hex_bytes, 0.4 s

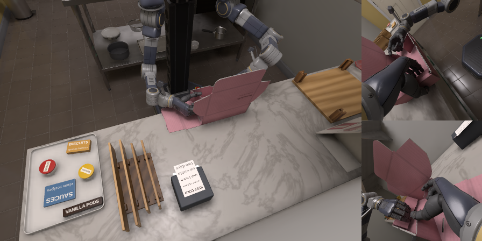R 117 673 553, 95 -3 31, 31 0 -95, 47, tips 19 4 125, 16 89 126, 6 44 73, -10 40 65, -21 39 59. L 281 709 649, 5 100 1, 97 -5 25, 43, tips 15 -19 124, 21 -78 125, 4 -77 125, -12 -73 122, -27 -75 109. Base. Camera 1567, 2 83 55, 100 -3 0

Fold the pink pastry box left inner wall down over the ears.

8008008008008008007D68008008008008008008008008008008008008008008008057FF8087EB7F4801C298117147C780085A7EF80082F7F880080C804800800800800800800
